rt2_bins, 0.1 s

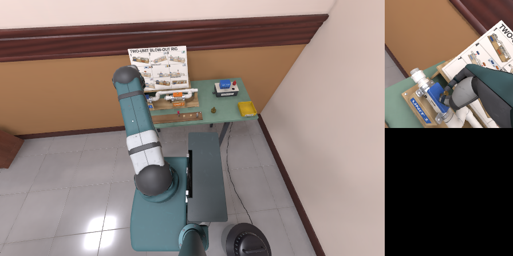R 313 -669 155, 0 0 -100, 33 -94 0, 6, tips 16 31 124, 16 59 125, 6 45 70. Base. Head -90 58. Camera -60 104 912, 0 -53 -85, -100 0 0

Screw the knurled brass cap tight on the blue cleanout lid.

0 128 128 128 128 128 128 240 124 130 128 131 126 128 128 128 128 128 128 128 128 128
